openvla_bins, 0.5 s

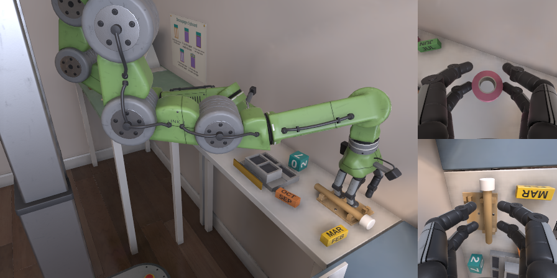R 368 137 765, 18 80 57, -85 42 -32, 31, tips 18 -24 146, 18 23 146, -18 23 146, -18 -23 146. L 166 -62 1129, 40 25 88, 81 36 -47, 45, tips 18 30 147, 18 -30 147, -18 -32 147, -18 32 147. Base. Camera 586, 1 -87 -49

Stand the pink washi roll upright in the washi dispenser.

128 128 128 128 128 128 63 128 128 128 128 128 128 128 128 128 128 128 128 117 119 133 108 102 84 91 128 128 128 128 128 128 128 129 128 128 127 127 128 128 128
